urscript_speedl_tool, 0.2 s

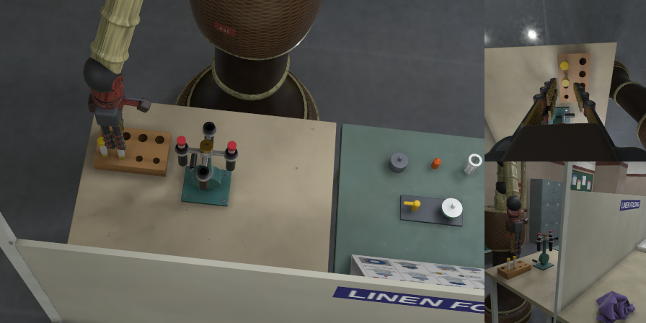R -234 1743 899, 1 100 0, 10 0 99, 37. Camera 1908, 4 90 43, 100 -4 0

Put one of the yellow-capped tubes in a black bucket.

speedl(in_tool([0.000, 0.001, 0.016, -0.01, 0.02, 0.00]), a=5)
rq_move(183)
